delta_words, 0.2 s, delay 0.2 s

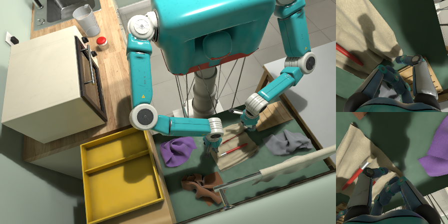R 83 978 317, 0 100 0, -41 0 91, 27, tips 0 -20 123, -17 0 78, 0 20 123, 11 0 101. L 266 978 416, 1 100 0, -45 1 89, 28, tips 0 20 120, -18 0 77, 0 -22 123, 11 0 98. Base. Camera 1773, -12 88 46, 99 14 0

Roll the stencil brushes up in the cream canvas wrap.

R right 1 down 18 open 1t500500500i500500501m500500500r503500497 L left 2 down 18 away 1 ccw 1 close 1t500500500i500500502m500500500r504500495 B500500500
